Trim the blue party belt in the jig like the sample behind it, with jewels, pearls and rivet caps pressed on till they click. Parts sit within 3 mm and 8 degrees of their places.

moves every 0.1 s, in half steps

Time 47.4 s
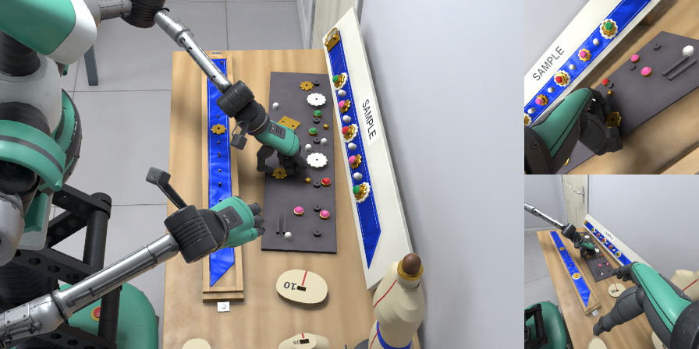C545 R486755469477591535576494564096t515488623i521606624m504606625r487607622l472604602e407727397 L516823568500600500401500511017t517477607i517434608m506456570r490459562l479460556e438755636

L498454499500498500500m500500497r500500497l500500498e500478508
L481436493500488500500e500474508
L465426487500476500500t499494497m500500497r500499497l500499498
L447438480500468500500
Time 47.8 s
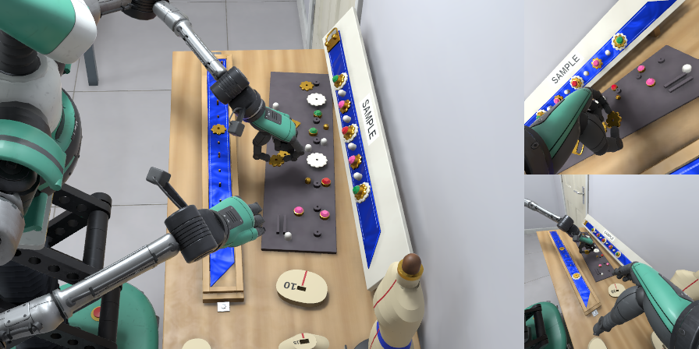C545 R486755469477591535576494564096t515488623i521606624m504606625r487607622l472604602e407727397 L513810567500600500400500502016t517477608i517434608m506456566r490459559l479460553e438751638

L430460474500464500500m500500497r500499498l500499498
L420482468501462502500
L418494467501462502500m500499498r500499498e519516480
L419500469500464500500
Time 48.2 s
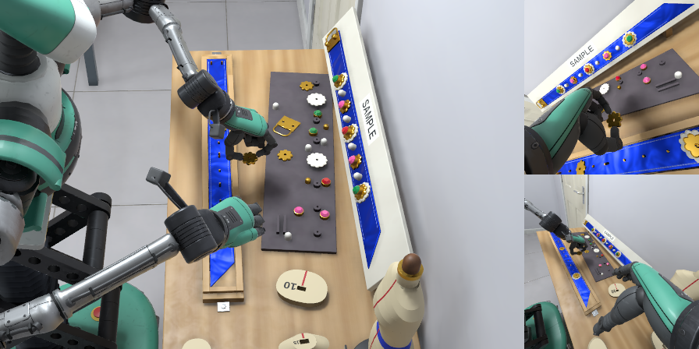C545 R486755469477591535576494564096t515488623i521606624m504606625r487607622l472604602e407727397 L497805561500600500403500475016t517477608i517434608m506456563r490458557l478459552e440753636

L423504470500468500500
L437510476501476502500
L458514483501486502500
L479518491501494502500
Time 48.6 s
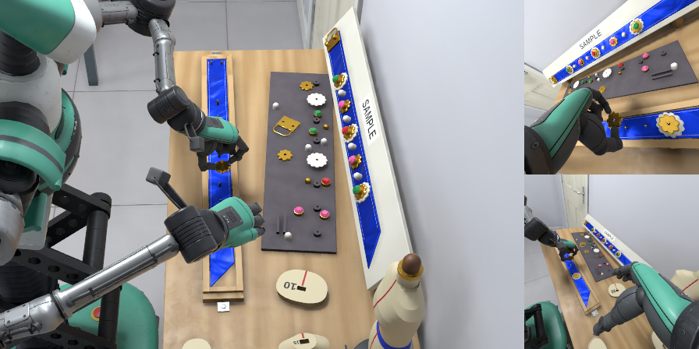C545 R486755469477591535576494564096t515488623i521606624m504606625r487607622l472604602e407727397 L484806557501600500409501459017t517477608i517434608m506455563r490458556l478459551e443758631

L493520498
L498518501
L500514500
hold
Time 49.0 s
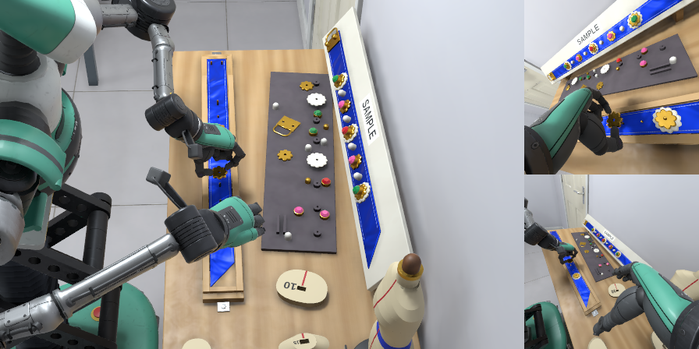C545 R486755469477591535576494564096t515488623i521606624m504606625r487607622l472604602e407727397 L483810556500600500409500458017t517477608i517434608m506455563r490458556l478459551e442760630

hold
hold
L501516502500504500500
L501530504500508500500e492498508
